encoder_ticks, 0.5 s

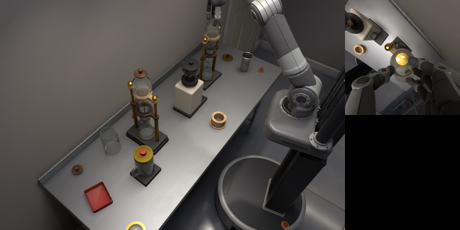R joints 5 38 -49 68 -2 100 -17, 591 -354 1234, 3 -3 -100, 44 -90 4, 46, tips 0 -32 176, 30 22 176, 0 37 179, -30 24 177. Torso joints 832. Base. Camera 238 1011 2064, 26 -59 -77, -91 -41 1
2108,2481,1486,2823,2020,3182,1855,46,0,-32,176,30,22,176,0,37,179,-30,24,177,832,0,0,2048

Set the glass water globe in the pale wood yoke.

2119,2465,1493,2766,1966,3265,1824,69,0,-47,176,30,42,178,0,49,178,-30,42,178,832,0,0,2048
